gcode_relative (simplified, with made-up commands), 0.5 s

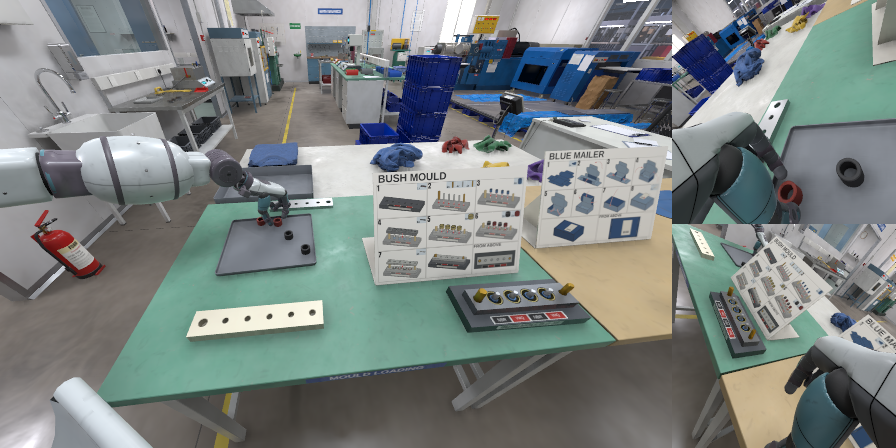R 777 -586 1033, 0 1 -100, 35 94 1, 45, tips 21 13 153, 21 103 155, 9 54 93. L 699 498 886, 0 -1 -100, -95 31 0, 19, tips 22 -31 153, 23 -85 155, 9 -54 93. Base. Head 26 39. Camera 222 37 1374, 70 33 -64, 43 -90 0

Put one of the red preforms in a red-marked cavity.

T1 G91 G1 X0.0 Y0.0 Z0.0 A0.0 B0.0 C0.0 S45.3
T2 G91 G1 X-0.4 Y0.2 Z-2.8 A0.0 B0.0 C0.0 S0.0
T2 M100 (thumb) 1.1 -9.6 -3.1
T2 M100 (index) 2.0 10.3 -3.1
T2 M100 (middle) 0.2 0.4 -3.6
